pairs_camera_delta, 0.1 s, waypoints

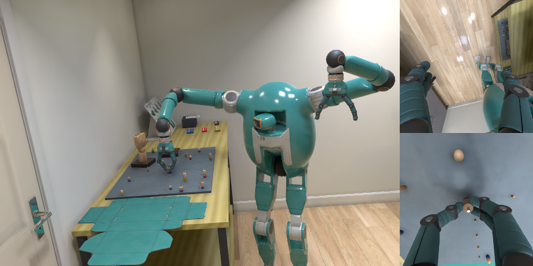R -171 186 1953, 9 96 27, 98 -5 -17, 9, tips 0 -13 145, 12 12 146, -12 14 146. L 562 -69 1503, 10 96 26, -90 -2 44, 126, tips 0 75 145, 12 -74 147, -12 -74 147. Base. Camera 1560, -11 -96 -26

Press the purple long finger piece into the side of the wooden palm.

R: grip=-9 thumb thumb_x=+0 thumb_y=+7 thumb_z=-3 index index_x=+0 index_y=-6 index_z=-2 middle middle_x=+0 middle_y=-7 middle_z=-2 | L: position x=+0 y=+0 z=-1 rotation rx=-0.2 ry=-0.1 rz=-0.1 | base forward=+0 left=+0 turn_left=+0.0
